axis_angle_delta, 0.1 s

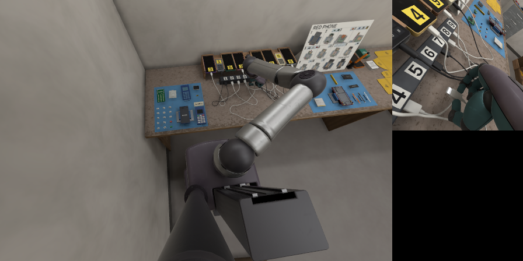R 569 -342 43, -1 0 -100, -3 -100 0, 4, tips 18 33 106, 18 60 107, 6 45 63, -10 43 56, -22 42 51. Base. Camera -2 145 793, 36 -5 -93, -13 -99 0

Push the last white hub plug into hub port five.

position: 2.5 -0.5 -2.5; rotation: -0.08 -0.69 0.72 2.5; gripper: 0.0; thumb: 0.1 1.1 -0.5; index: 0.2 -1.1 -0.6; middle: 0.0 0.0 0.0; ring: 0.0 0.0 0.0; little: 0.1 -0.1 0.1
base: 0.0 0.0 0.0
